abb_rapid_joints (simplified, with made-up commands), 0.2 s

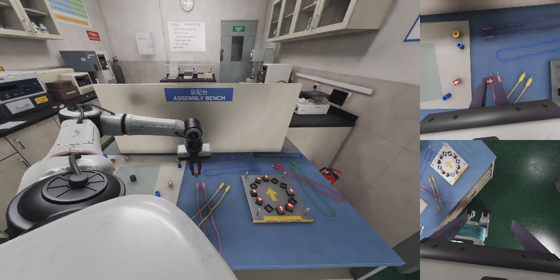R joints 150 32 -101 85 -39 114 -120, 335 -163 525, 0 0 -100, 0 -100 0, 128. L joints 67 94 -80 116 -106 77 85, 355 500 98, 10 18 -98, 86 -51 0, 19. Torso joints 405. Base. Head 54 32. Camera 123 72 576, 50 68 -53, 81 -59 0
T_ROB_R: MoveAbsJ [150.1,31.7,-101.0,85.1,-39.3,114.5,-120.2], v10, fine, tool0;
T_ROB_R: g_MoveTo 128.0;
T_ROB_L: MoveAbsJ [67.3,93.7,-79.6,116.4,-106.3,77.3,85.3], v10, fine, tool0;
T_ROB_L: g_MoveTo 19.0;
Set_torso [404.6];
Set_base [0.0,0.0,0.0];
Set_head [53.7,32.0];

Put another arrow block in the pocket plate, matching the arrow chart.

T_ROB_L: MoveAbsJ [68.0,83.0,-77.4,112.8,-108.5,81.6,86.2], v400, fine, tool0;
T_ROB_L: g_MoveTo 0.0;
Set_base [0.1,0.0,0.0];
